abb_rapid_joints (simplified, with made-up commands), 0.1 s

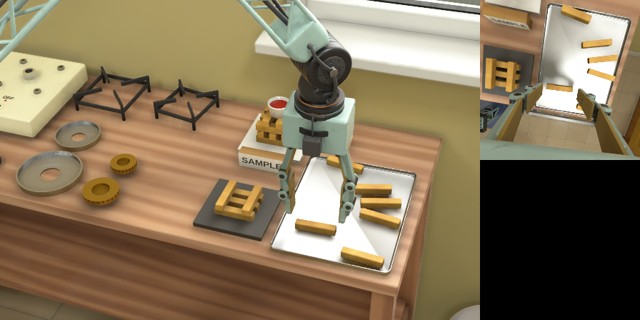R joints -42 48 97 0 36 -51, 644 547 72, 0 0 -100, 100 5 0, 94. Torso joints 157. Base. Camera 960 -603 1131, -30 73 -62, 94 35 -4
MoveAbsJ [-41.6,48.0,96.5,0.1,35.6,-51.4], v10, fine, tool0;
g_MoveTo 94.4;
Set_torso [157.1];
Set_base [0.0,0.0,0.0];

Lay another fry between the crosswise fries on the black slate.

MoveAbsJ [-41.6,48.0,96.5,0.2,35.6,-51.5], v10, fine, tool0;
Set_base [-0.1,0.0,0.0];
